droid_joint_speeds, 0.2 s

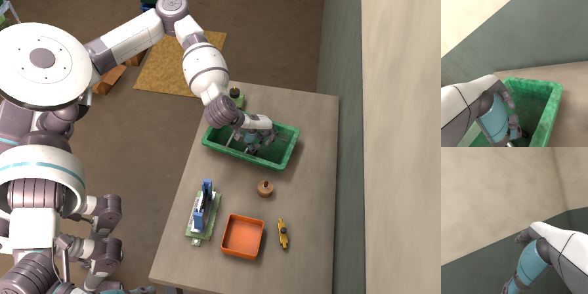R joints 22 53 83 144 56 -95 76, 404 -606 329, 85 5 -53, 27 -90 35, 119, tips 21 -14 152, 30 130 154, 6 130 155. L joints 138 32 -105 115 51 -83 112, 772 19 26, 17 -9 -98, -93 -36 -12, 4, tips 24 -41 133, 27 -76 135, 9 -55 93. Torso joints 287. Base. Camera 488 -842 1122, 10 62 -78, 99 -15 0

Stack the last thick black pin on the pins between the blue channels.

[0.00, 0.00, 0.00, 0.00, 0.00, 0.00, 0.00, 0.00, 0.000, 0.000, 0.000, 0.000, 0.000, 0.000, 0.000, 0.000, 0.000, 0.04, 0.10, 0.01, -0.03, 0.15, 0.36, -0.74, 0.97, 0.000, 0.000, 0.000, 0.000, 0.000, 0.000, 0.000, 0.000, 0.000, -0.001, 0.000, 0.000, 0.00]
